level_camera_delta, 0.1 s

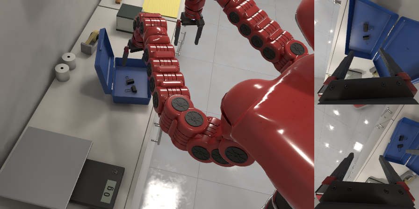R 227 894 1183, 0 100 0, -98 0 -20, 80. L 11 967 1115, -12 96 25, -90 -1 -43, 80. Camera 1119, 8 74 67, 99 -11 0

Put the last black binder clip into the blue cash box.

R500500500 L500498501500500500500
